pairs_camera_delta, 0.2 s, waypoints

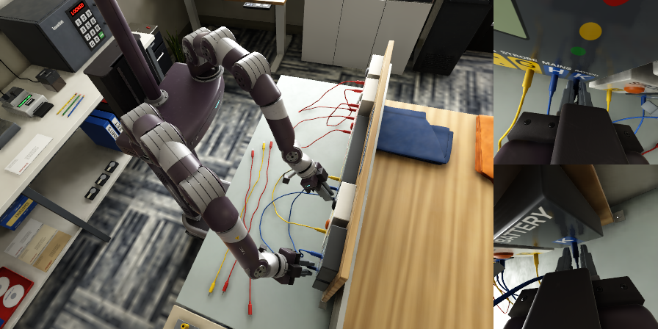R 196 330 898, 79 25 56, -27 96 -5, 20. L 285 108 979, 64 67 38, -38 70 -61, 11. Base. Camera 1031, -12 -54 -84

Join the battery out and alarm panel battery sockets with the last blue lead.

R: position x=-2 y=-1 z=+0 | L: position x=-3 y=-1 z=+0 rotation rx=+0.1 ry=+0.0 rz=+0.1 grip=-11
